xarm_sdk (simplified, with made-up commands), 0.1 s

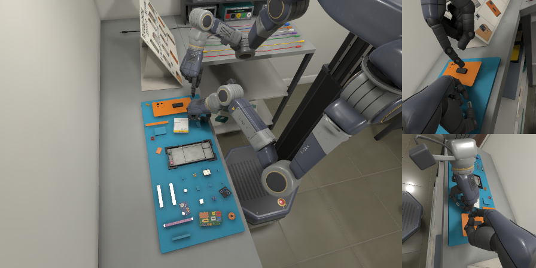R 374 -230 894, -11 -15 -98, 56 81 -19, 0, tips 33 78 94, 29 110 121, 5 40 64, -10 37 59, -22 38 55. L 389 -105 809, 0 0 -100, -76 65 0, 9, tips 17 -30 106, 18 -64 108, 7 -43 75, -10 -40 66, -21 -39 59. Base. Camera 553 447 1518, -18 -55 -82, -97 24 5
right.set_servo_cartesian([374.1, -229.7, 894.1, -169.2, -0.1, 145.5])
right.set_gripper_position(0)
right.move_thumb(32.9, 77.8, 94.4)
right.move_index(29.0, 110.0, 121.5)
right.move_middle(5.3, 40.4, 63.9)
right.move_ring(-9.6, 37.4, 58.9)
right.move_little(-21.9, 37.6, 54.6)
left.set_servo_cartesian([389.3, -104.5, 809.3, -179.9, 0.1, -130.3])
left.set_gripper_position(81)
left.move_thumb(17.1, -29.6, 106.4)
left.move_index(17.6, -64.2, 107.8)
left.move_middle(6.6, -43.2, 74.5)
left.move_ring(-10.2, -40.0, 66.0)
left.move_little(-21.4, -39.2, 59.4)
base.move(0.0, 0.0, 0.0)

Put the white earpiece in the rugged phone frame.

right.set_servo_cartesian([373.9, -229.5, 894.2, -169.2, -0.1, 145.5])
right.move_thumb(33.0, 77.7, 94.8)
right.move_index(29.0, 109.4, 121.4)
right.move_middle(5.0, 39.5, 63.8)
right.move_ring(-9.6, 37.5, 58.7)
right.move_little(-22.2, 37.4, 55.3)
left.set_servo_cartesian([389.6, -104.2, 806.8, -179.9, 0.1, -130.3])
left.move_thumb(17.1, -29.5, 105.9)
left.move_index(16.9, -64.3, 107.7)
left.move_middle(6.6, -43.2, 74.6)
left.move_ring(-10.3, -40.0, 65.6)
left.move_little(-21.1, -39.1, 59.4)
base.move(0.1, 0.1, 0.0)
